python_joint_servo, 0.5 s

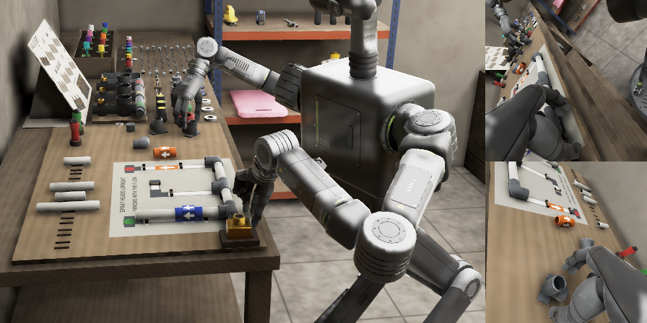R joints 126 136 -89 101 105 -95 -55, 138 -599 916, 1 0 -100, 91 41 1, 61, tips 15 9 125, 24 85 125, 7 85 125, -10 40 66, -21 39 59. L joints 74 30 -70 126 86 -70 -29, 310 -24 895, 19 -8 -98, 43 90 1, 52, tips 14 -13 125, 24 -80 126, 6 -80 125, -10 -40 66, -22 -39 59. Torso joints 227. Base. Camera 1094 1047 1571, -53 -76 -38, -82 57 2
right.servo_j([2.195, 2.382, -1.558, 1.769, 1.828, -1.656, -0.956])
right.gripper.move(0.061)
right.move_thumb(0.015, 0.009, 0.125)
right.move_index(0.024, 0.085, 0.125)
right.move_middle(0.007, 0.085, 0.125)
right.move_ring(-0.010, 0.040, 0.066)
right.move_little(-0.021, 0.039, 0.059)
left.servo_j([1.299, 0.528, -1.222, 2.193, 1.495, -1.216, -0.511])
left.gripper.move(0.052)
left.move_thumb(0.014, -0.013, 0.125)
left.move_index(0.024, -0.080, 0.126)
left.move_middle(0.006, -0.080, 0.125)
left.move_ring(-0.010, -0.040, 0.066)
left.move_little(-0.022, -0.039, 0.059)
torso.move(0.227)
base.move(0.000, 0.000, 0.000)

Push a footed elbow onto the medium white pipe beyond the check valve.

right.servo_j([2.195, 2.378, -1.562, 1.770, 1.826, -1.652, -0.953])
right.move_ring(-0.010, 0.040, 0.065)
left.move_thumb(0.015, -0.013, 0.125)
left.move_index(0.024, -0.081, 0.126)
left.move_ring(-0.010, -0.041, 0.065)
